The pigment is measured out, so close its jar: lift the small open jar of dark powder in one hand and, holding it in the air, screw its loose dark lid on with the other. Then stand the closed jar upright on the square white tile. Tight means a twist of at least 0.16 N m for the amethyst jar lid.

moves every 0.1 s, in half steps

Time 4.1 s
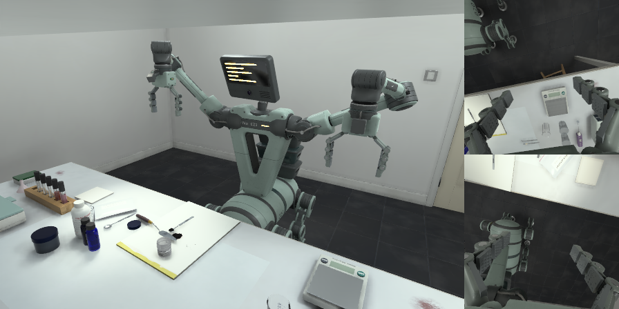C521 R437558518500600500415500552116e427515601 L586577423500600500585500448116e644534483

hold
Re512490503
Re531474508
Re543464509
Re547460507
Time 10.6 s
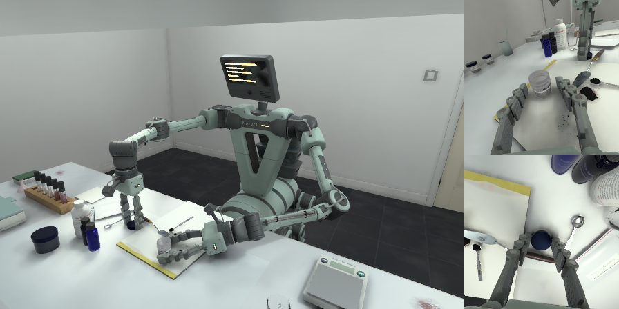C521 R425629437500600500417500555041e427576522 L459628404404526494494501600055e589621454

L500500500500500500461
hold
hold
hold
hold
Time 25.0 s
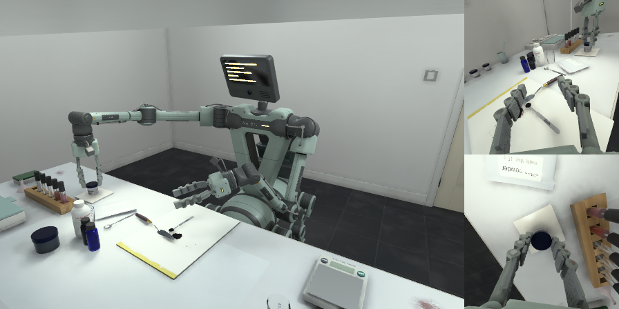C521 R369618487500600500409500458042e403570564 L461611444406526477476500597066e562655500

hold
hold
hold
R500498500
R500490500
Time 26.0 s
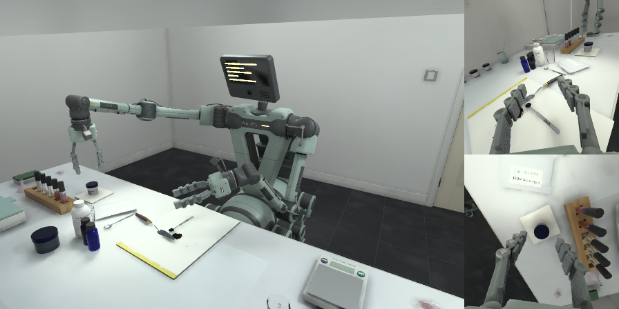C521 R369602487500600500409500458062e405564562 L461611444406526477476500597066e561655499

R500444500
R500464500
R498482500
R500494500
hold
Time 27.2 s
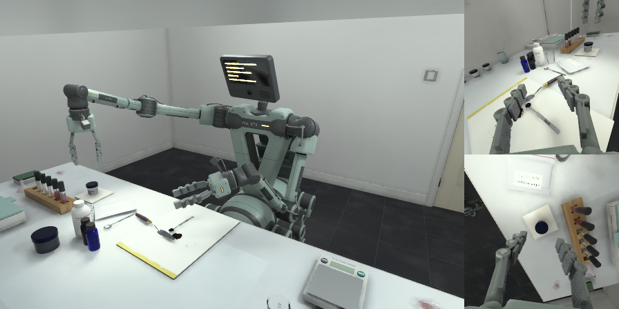C521 R369595487500600500409500458062e406560560 L461611444406526477476500597066e561655499

done
